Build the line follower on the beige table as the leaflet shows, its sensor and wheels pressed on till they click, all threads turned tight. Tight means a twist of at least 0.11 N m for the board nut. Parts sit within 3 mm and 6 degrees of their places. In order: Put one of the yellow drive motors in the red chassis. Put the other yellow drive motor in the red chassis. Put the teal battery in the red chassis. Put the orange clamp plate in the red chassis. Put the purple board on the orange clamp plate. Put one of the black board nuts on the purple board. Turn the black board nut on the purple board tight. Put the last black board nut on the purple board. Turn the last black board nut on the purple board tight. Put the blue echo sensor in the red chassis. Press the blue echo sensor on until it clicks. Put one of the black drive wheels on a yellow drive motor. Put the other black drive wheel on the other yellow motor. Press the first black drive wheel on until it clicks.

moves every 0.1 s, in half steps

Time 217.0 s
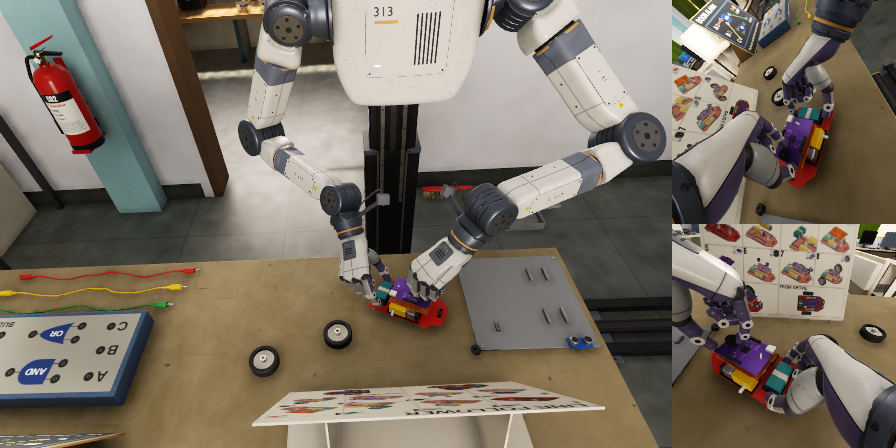C544 R515688388551584482471497404033t521515624i516583625m506544573r490540565l478540558e444643483 L538677378503600501593497537014t515474624i515433626m506456574r490459565l478460559e634620418

L498500488l501501501
L500502491502502499500
L499502494
hold
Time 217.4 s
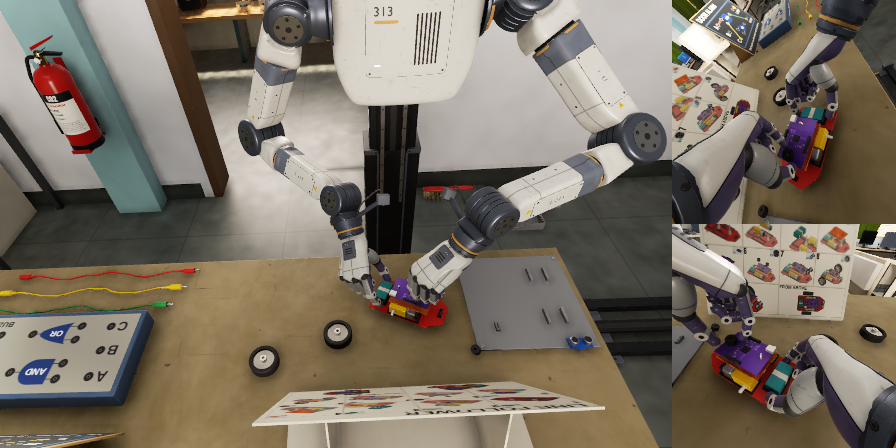C544 R515688388551584482471497404033t521515624i516583625m506544573r490540565l478540558e444643483 L537677377503600502593497536014t515474624i515433626m506456574r490460566l479461560e633620417

L499500498
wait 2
Lt500496500i500506500
hold
Lt500496500i500506500
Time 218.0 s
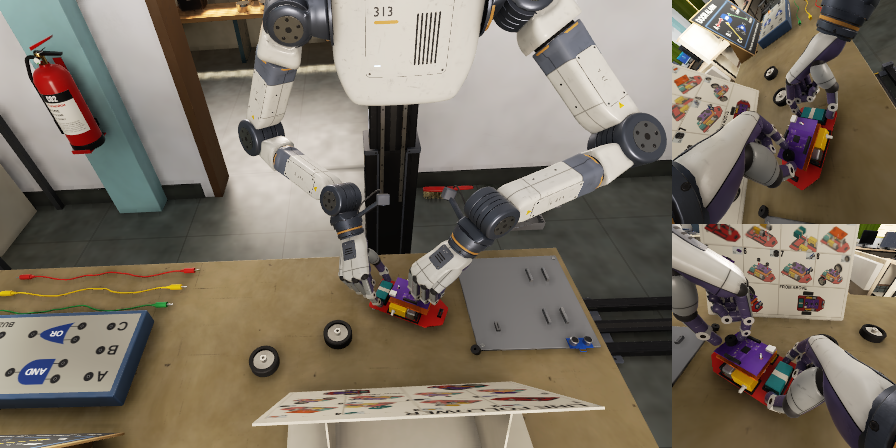C544 R515688388551584482471497404033t521515624i516583625m506544573r490540565l478540558e444643483 L537677377503600502593497536010t515471624i515437626m506456574r490460566l479461560e633620417

Lt500496501i501506500
Lt500497500i500501499
Lt500496500i500501499
Lt500498499i500505499
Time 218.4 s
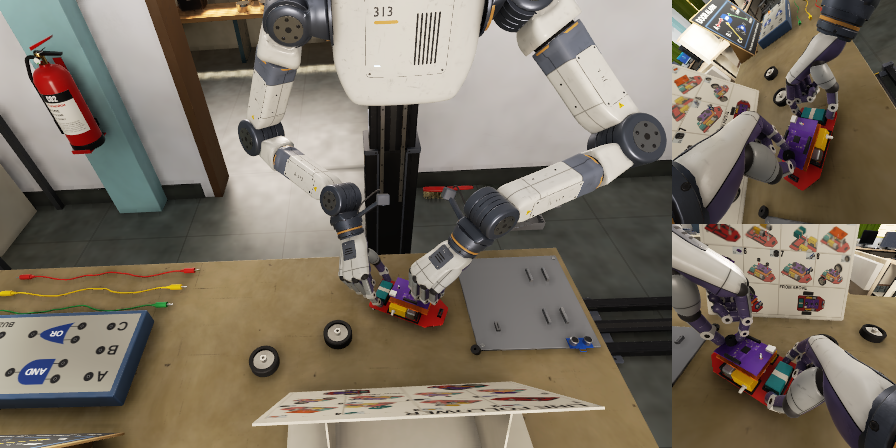C544 R515688388551584482472497404033t521515624i516583625m506544573r490540565l478540558e444643483 L537677377503600502593497536006t515468625i515438626m506456574r490460566l479461560e633620417

Lt500495498i501510498m500500499r500500499l500500499
Lt501491498i502514497m500500497r500500497l500500497
Ll501500497
Lt501491498i502512497m500500497r500500497
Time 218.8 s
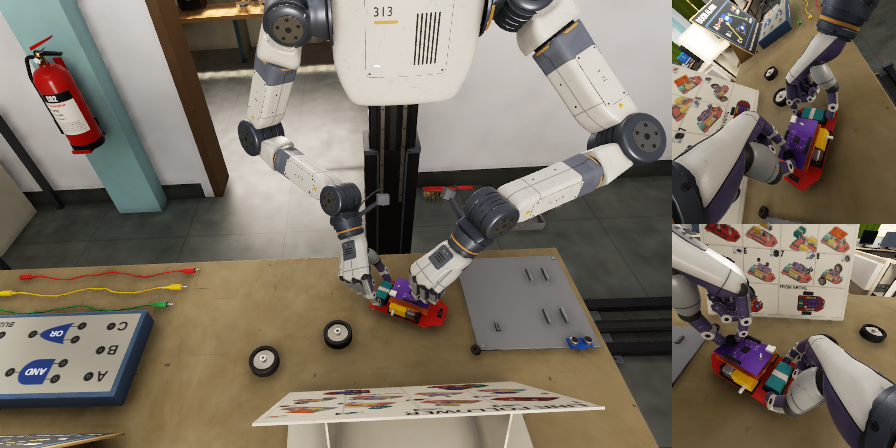C544 R515688388551584482472497404033t521515624i516583625m506544573r490540565l478540558e444643483 L537677377502600502593497536005t515467624i515440626m506456572r490460564l479461557e633620417

Lm500500497r500500497l501499497
Li502511496m500500497
Lm500500497r500500497
Lm500500497r500500497l500500498
hold
